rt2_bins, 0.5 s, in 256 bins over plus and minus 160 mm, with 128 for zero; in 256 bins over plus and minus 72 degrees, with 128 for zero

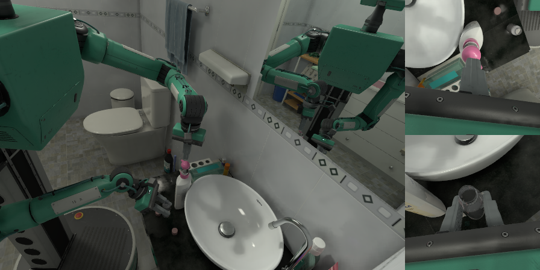R 457 -74 131, 75 -5 -66, -8 -100 -1, 30. L 513 48 296, -2 -7 -100, -97 26 0, 0. Base. Camera 487 -559 852, 10 80 -60, 99 -3 13

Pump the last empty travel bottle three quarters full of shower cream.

0 112 213 153 127 127 160 197 128 128 128 128 128 128 255 128 128 128
